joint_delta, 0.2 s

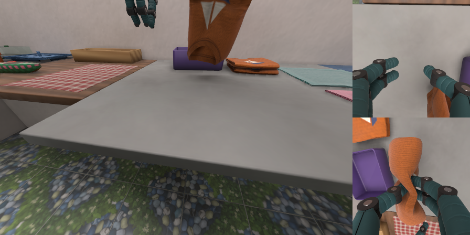R joints 129 40 -70 78 93 -97 -113, 574 -9 218, 21 1 -98, -98 0 -21, 0, tips 0 -12 145, 12 5 146, -12 6 145. L joints 119 64 -72 97 -77 97 60, 525 160 155, -1 0 -100, 100 -2 -1, 39, tips 0 29 146, 12 -28 146, -12 -28 146. Torso joints 378. Base. Head 11 34. Camera 181 18 119, 81 16 -56, 20 -98 0

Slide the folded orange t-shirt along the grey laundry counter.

R509497503477501492484499t500528483i500478487m500481489 Lt500500500i500500500m500500500 B500500500 E499500
